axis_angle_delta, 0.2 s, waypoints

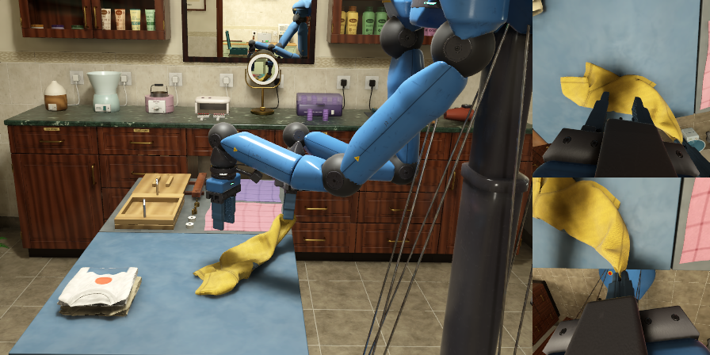R 371 -155 102, 9 24 -97, 9 -97 -23, 3. L 546 -52 123, 0 1 -100, -47 -88 0, 43. Base. Camera 473 1234 644, -3 -95 -30, -100 2 2

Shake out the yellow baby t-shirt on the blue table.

right position: -0.3 0.0 0.0; rotation: 0.81 0.49 -0.32 0.1; gripper: 0.0
left position: -0.8 -3.1 -1.8; rotation: -0.10 -0.02 -1.00 3.5; gripper: 4.1
